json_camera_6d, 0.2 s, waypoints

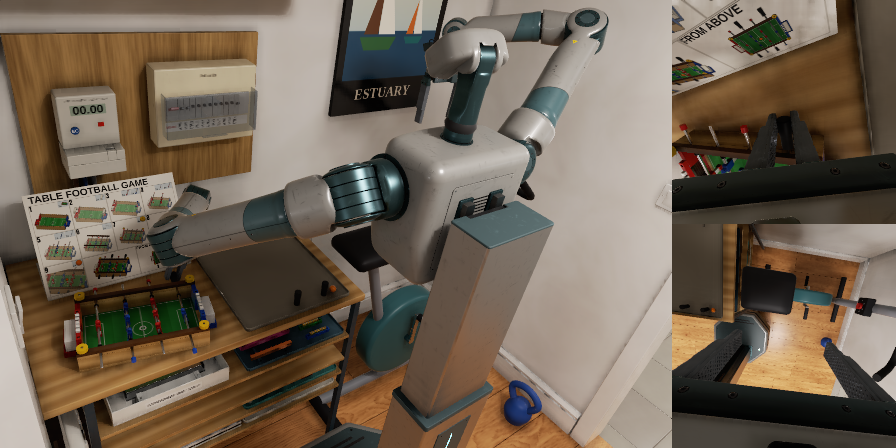R 312 -340 1598, -14 84 53, 81 -21 54, 128. L -494 156 1531, -36 88 31, 82 14 55, 20. Base. Camera 1903, 14 -83 -53
{"right": {"position": [0.312, -0.340, 1.598], "rotation": [-0.569, -0.505, 0.649, 0.811, -0.214, 0.544], "gripper": 0.128}, "left": {"position": [-0.494, 0.156, 1.531], "rotation": [-0.445, -0.451, 0.774, 0.821, 0.141, 0.554], "gripper": 0.020}, "base": [0.000, 0.000, 0.000]}

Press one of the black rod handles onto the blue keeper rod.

{"right": {"position": [0.312, -0.340, 1.597], "rotation": [-0.568, -0.506, 0.649, 0.811, -0.214, 0.544], "gripper": 0.128}, "left": {"position": [-0.494, 0.157, 1.530], "rotation": [-0.445, -0.449, 0.774, 0.820, 0.141, 0.554], "gripper": 0.000}, "base": [0.000, 0.000, 0.000]}
